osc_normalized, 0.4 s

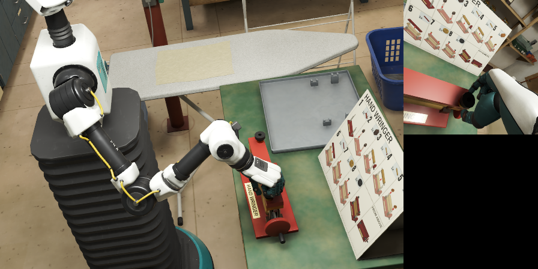R 512 -380 182, -1 0 -100, 98 -22 0, 24, tips 14 21 124, 15 74 125, 6 45 75, -10 41 66, -21 40 60. Base. Camera 405 -1348 1291, -4 75 -66, 99 -7 -14

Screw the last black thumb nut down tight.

[0.000, 0.000, 0.000, 0.000, 0.000, 0.000, 0.85, -0.085, 0.077, -0.004, 0.084, -0.074, -0.005, 0.000, 0.000, 0.000, 0.000, 0.000, 0.000, 0.000, 0.000, 0.000, 0.000, 0.000, 0.000]
